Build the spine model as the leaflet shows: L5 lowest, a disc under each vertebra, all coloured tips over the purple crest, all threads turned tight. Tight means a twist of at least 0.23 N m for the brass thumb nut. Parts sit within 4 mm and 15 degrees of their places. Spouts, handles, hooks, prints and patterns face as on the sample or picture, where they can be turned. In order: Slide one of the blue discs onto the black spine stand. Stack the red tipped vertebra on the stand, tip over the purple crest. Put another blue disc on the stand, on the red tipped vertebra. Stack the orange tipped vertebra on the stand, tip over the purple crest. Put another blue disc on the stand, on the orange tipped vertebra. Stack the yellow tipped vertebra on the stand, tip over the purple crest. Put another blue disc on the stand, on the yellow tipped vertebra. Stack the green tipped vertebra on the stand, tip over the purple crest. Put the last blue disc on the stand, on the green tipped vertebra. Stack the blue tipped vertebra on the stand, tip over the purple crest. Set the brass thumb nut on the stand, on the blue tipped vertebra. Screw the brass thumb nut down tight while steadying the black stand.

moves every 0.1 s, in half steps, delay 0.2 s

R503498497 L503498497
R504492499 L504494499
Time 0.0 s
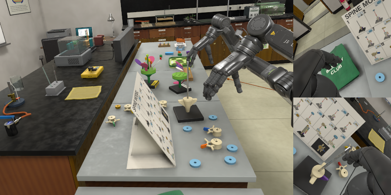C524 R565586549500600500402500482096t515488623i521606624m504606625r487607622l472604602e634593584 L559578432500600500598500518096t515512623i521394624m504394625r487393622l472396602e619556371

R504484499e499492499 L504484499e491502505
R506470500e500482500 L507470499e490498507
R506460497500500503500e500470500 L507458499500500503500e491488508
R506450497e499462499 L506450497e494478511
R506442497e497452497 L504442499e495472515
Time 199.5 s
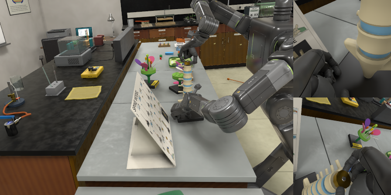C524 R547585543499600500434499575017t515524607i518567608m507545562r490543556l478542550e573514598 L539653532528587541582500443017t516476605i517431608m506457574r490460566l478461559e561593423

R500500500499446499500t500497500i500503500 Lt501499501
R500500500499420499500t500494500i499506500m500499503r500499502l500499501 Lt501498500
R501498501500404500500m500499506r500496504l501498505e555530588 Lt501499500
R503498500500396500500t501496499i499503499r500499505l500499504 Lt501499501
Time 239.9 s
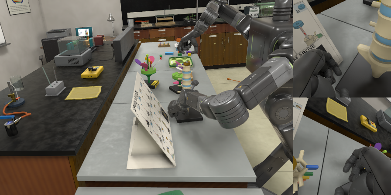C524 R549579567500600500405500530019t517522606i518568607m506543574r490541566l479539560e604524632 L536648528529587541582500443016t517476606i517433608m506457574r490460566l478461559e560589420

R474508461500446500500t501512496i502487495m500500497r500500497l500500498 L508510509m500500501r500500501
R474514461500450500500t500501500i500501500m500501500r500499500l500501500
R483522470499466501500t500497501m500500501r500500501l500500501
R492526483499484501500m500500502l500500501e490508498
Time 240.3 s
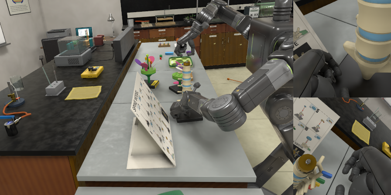C524 R544581559501600500400501491005t517532605i518560605m506543572r490541564l479539559e602527633 L538652532529587541582500443014t517474606i517432607m506457574r490460566l479461559e561592423

R500516494
R503504497
hold
hold
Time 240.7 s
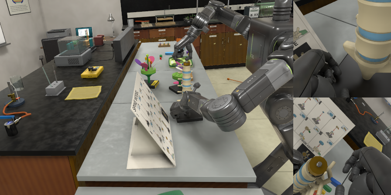C524 R542585556500600500402500480014t517526606i517567607m506543574r490540566l479539560e601528632 L538651532529587541582500443015t517474606i517432608m506457574r490460566l479461559e561592423

hold
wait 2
L500496497
hold
hold
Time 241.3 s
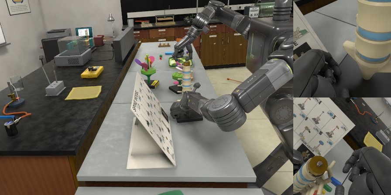C524 R542585557500600500402500480014t517526606i517568607m506543574r490540566l479539560e601528632 L538651532529587541582500443015t517474606i517432608m506457574r490460566l479461559e561592423

hold
R501510499 L502504496
R501522499 L502508496
R503528497 L502512496
R502522496 L503510497
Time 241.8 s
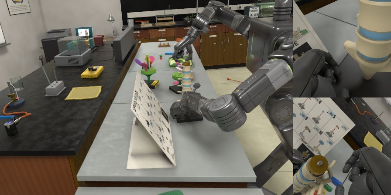C524 R542588557500600500402500480014t517526606i517568607m506543574r490540566l479539560e601529633 L538653532528587541582500443015t517474606i517432608m506457574r490460566l479461559e561592423

R503512497
hold
R501500499 Lt500500501
hold
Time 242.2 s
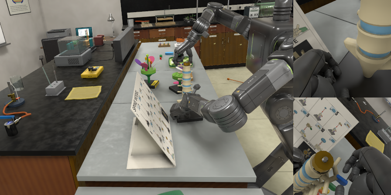C524 R542591556500600500402500480014t517526606i517568607m506543574r490540566l479539560e600531633 L538653531528587541582500443015t517474606i517432607m506457574r490460566l479461559e561593423

hold
Rt500505500i500495500
hold
Ri500495500
Ri500495500
Rt500501500i500495500 Li499500501
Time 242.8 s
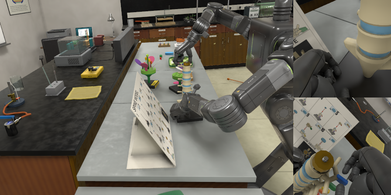C524 R542591556500600500402500480008t517530606i518564608m506543574r490540566l479539560e600531633 L538653531528587541582500443015t517474606i517432607m506457574r490460566l479461559e561593423

Rt500502500i500495500 Lt499501502
Rt500503500i500495500
Rt500504500i500495500
Rt500504500i500495500 Lt500501501
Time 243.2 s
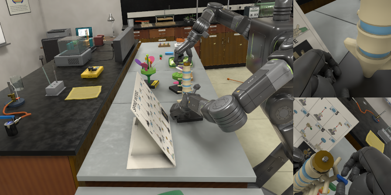C524 R542591556500600500402500480002t517533606i518557608m506543574r490540566l479539560e600531633 L538653531528587541582500443015t517474607i517432608m506457574r490460566l479461559e561593423

Rt500503500i500495500
Rt501501499i501497498
Rt501505496i501494495m500500497r500500498l500500498
R504498499500504500500t501510494i502490493r500500497l501500497 L504506499
R506498500500508500500t501510494i502490493m500500497r500500497
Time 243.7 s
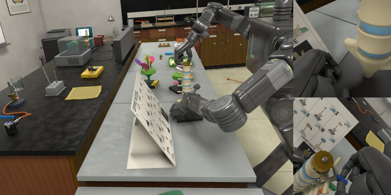C524 R542591556500600500402500480000t518535606i519554608m506543573r490541565l479539559e600531633 L538653531528587541582500443015t517474607i517432608m506457574r490460566l479461559e561593423

R507496499500510500500t501511494i502488493m500500497r500500497l501501497 L504506499i500499500
R511496498500512500500m500500497r500500497
R513496499501514501500m500500497r500500497l500500498
R511498500500512500500m500500497r500500497l500500498 Li499499500
